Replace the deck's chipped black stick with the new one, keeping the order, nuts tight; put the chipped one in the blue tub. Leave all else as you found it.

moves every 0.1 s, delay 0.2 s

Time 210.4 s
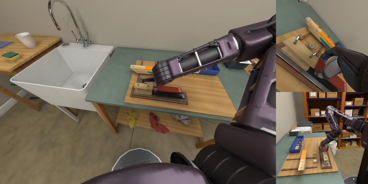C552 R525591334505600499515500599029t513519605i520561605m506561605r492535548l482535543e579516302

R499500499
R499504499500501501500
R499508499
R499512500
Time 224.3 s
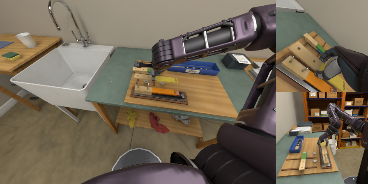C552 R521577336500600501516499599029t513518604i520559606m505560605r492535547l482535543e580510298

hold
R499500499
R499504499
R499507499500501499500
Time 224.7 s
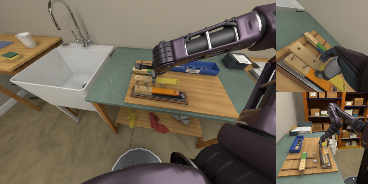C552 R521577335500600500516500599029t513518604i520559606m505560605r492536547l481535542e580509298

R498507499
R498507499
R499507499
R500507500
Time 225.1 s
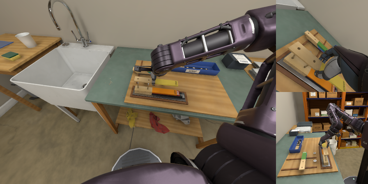C552 R521579335501600500517500598029t513518604i520559606m505560605r492536547l481535542e579510299

R499507500501500500500
R499507499
hold
R499501499
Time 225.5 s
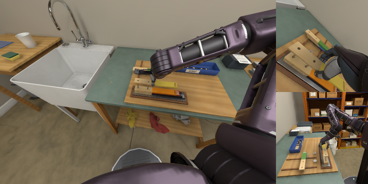C552 R521583335501600501517499598029t513518604i520559606m505560605r492536547l481535542e578512300

hold
hold
R499505499
R500510499
R500513500
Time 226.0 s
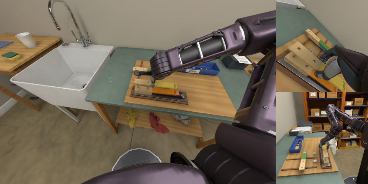C552 R521584335501600501517499598029t513518604i520559606m505560605r492536547l481535542e578512301

R499513500
R499508499
R499502499
hold
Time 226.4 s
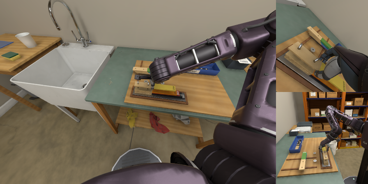C552 R521589335501600500517499598029t513518604i520559606m505560605r492536547l481535542e578515303

hold
R499506499
R499512499e497504505
R499514499
R499511500
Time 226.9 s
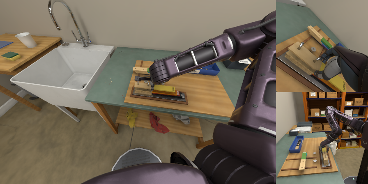C552 R521591335501600501517499598029t513518604i520559606m505560605r492536547l481535542e577516304

R499506500
R500502499
hold
hold
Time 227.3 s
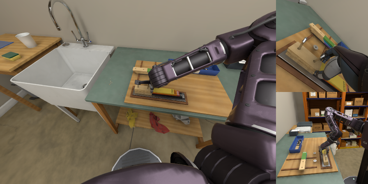C552 R521596335501600501517499598029t513518604i520559606m505560605r492536547l481535542e576519306

Rt501513497i499492498m500494498
R499497500t500504499i500497499m500498499
R499485499t500499500i500501500m500501500
R499470500t500497500i500504500m500503500
R498460506t500496500i500505500m500505500e505478484
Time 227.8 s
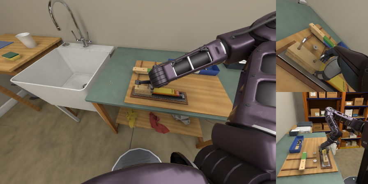C552 R521595335501600501517499598031t512517604i520559605m505560605r492536547l481535542e576519306

R497459515t500484500i500517500m500516500r500499501l501498502
R494474530t500476499i500525499m500525500r500499505l501499504
R493493544499499500500r500499504l500499503
R492507552t500489499i499510499r500499506l500500505e483510516
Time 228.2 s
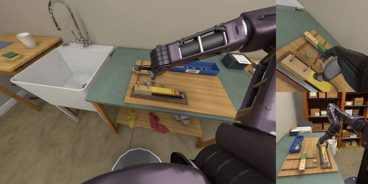C552 R520578342501600501517499598062t512502605i521577606m505576606r492535548l482533544e577511301

R492513552i499503500
R492515550501499500500r500500504e483524521
R493517549r500500502
R494518545501499501500l500500501
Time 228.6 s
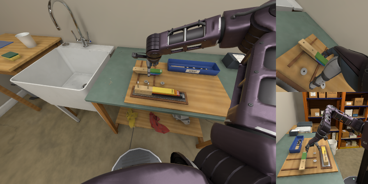C552 R517582364501600499516501599081t512491604i520588605m505587605r492534554l482533549e570517308

R494518537
R496519523
R498519510
R499512502
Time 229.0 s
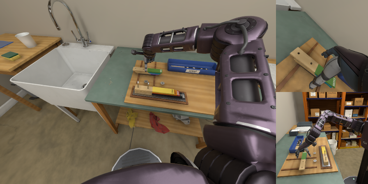C552 R515589379500600499515501599081t512491604i519586605m505587605r492534555l482533550e564524314

hold
hold
R499500498
Rt500508501i500496500m500494500
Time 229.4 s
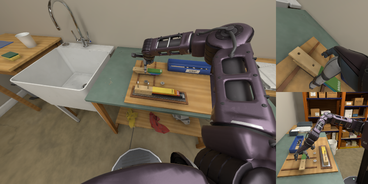C552 R515593381500600500515500599081t512491604i519586605m505587605r492534555l482533550e562528315

R499504498t500514501i500489500m500488500
R499507497t500513500m500488500
R499508497t500510500m500488500e502508502
R500506498t500511500i501493499m500488500e503510502
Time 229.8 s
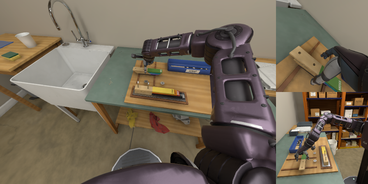C552 R515594380500600500515500599065t512501605i519578607m505579605r492534555l482533550e562528316

Rt500514500i501489500m500488500e502506501
Rt500512500i500488500m500488500
R499499499t500511500i500488500m500488500
Rt500511500i500487500m500488500
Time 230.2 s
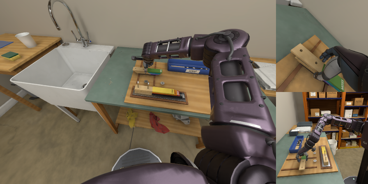C552 R515597380500600500515500599039t512515605i520567606m505565605r492534555l482533550e563531316

Rt500501499i500493500m500498499
Rt501508498i499499499m500497498
Rt502516495i499498498m500495497r500500498l500500498
Rt502521494i499496498m499493497l501500498
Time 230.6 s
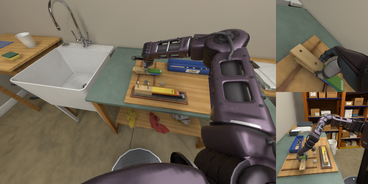C552 R515597380500600500515500599031t512516605i520559606m506560606r492534555l482533550e563531316

Rt502518495i499494498m499492497r500500497
R499498499t501517496i499491499m499489497l501501498
R499490499t501516496i499490498r500500498l500500498
R499482497r500500498l500500498
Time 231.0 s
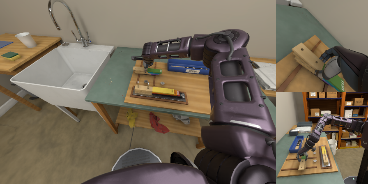C552 R515597380500600500515500599029t513520604i520562605m505561606r492534553l482533548e563531316

R501475485
R502472471i499492499r500500498l500500498
R503473459e519477485
R504477453500501499500r500500498l500501498e519475482
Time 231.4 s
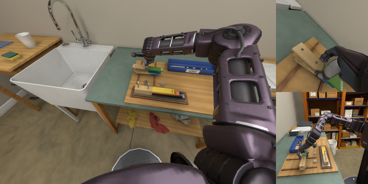C552 R516589376500600500515500599029t513519604i520560605m505560606r492534551l482534546e565528314

R504480451e518478482
R504481450499501500500e518482482
R504486448t500517496i500492498r499501499l500501499e515480481
R504492449e509476480
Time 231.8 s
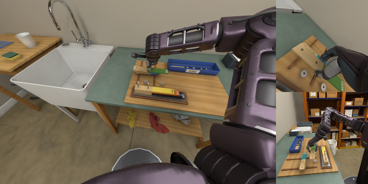C552 R517580357500600501516499599029t513519604i519561606m505560606r492533549l482534544e573518307

R503497458e505481484
R502500470
R501501483r500501499
hold
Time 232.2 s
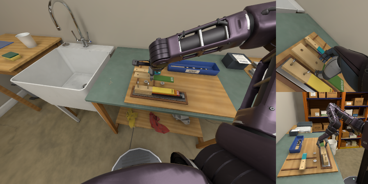C552 R519577337500600500517500599029t512518605i520560605m505560606r491534548l482535543e578509299

hold
hold
R498504499500500499500
R498508499500499498500
R498508499500499498500
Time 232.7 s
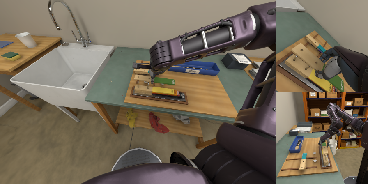C552 R519577336500600500517500599029t512518605i520560605m505560606r492535547l482535543e578509299

R499506499
R499506499
R499508499
R499508499
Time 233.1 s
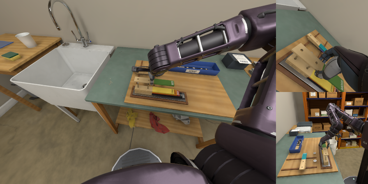C552 R519580335502600500516500599029t512518605i520560605m505560606r492535547l482535543e577510301

R499507499
R500504499
hold
hold
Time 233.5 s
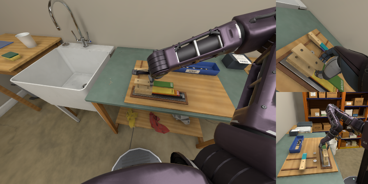C552 R519584335502600500516500599029t512518605i520560605m505560606r492535547l482535543e576512302

hold
R499506500
R499512500
R499516499
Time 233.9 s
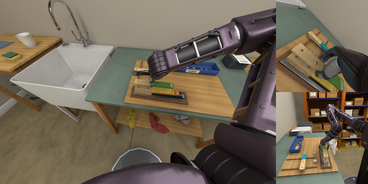C552 R519584335502600500516500599029t512518605i520560605m505560606r492535547l482535543e576512302

R499517499e496507507
R499516499t502518495i499493498r500501500e496506506
R499512499
R499507499
